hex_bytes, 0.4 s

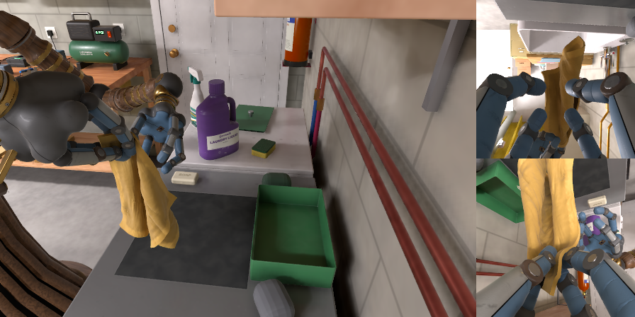R -203 249 442, 39 70 60, -32 -51 80, 0, tips 0 -11 184, 8 5 176, -6 6 178, -13 -10 182. L -204 389 618, 1 36 -93, 70 66 26, 43, tips 0 31 179, 31 0 179, 0 -32 179, -31 0 179. Base. Camera 610, 0 52 85, 100 0 0

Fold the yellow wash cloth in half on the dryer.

7D78198378F470494AFFF8008008008008008008008008008008008007EF79887381C7BC808C68800800800800800800800800800800800800800800800
